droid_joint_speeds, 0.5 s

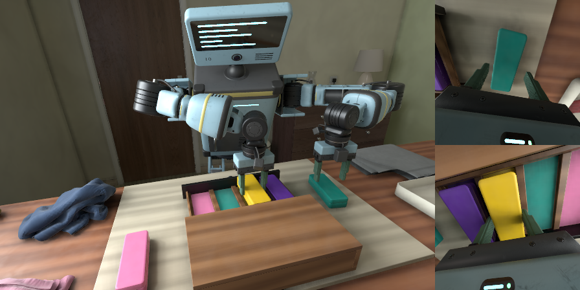R joints 135 9 -107 93 -76 76 68, 476 16 878, -1 0 -100, 21 -98 0, 58. L joints 126 61 -95 122 -88 88 -117, 434 275 882, 0 0 -100, -4 100 0, 76. Torso joints 352. Base. Camera 1052 -84 1277, -92 -1 -39, 1 100 -5

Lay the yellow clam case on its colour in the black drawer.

[-0.05, -0.01, -0.03, 0.00, -0.04, -0.04, 0.01, 0.52, 0.00, 0.00, 0.00, 0.00, 0.00, 0.00, 0.00, 0.31, 0.000, 0.000, 0.000, 0.000]
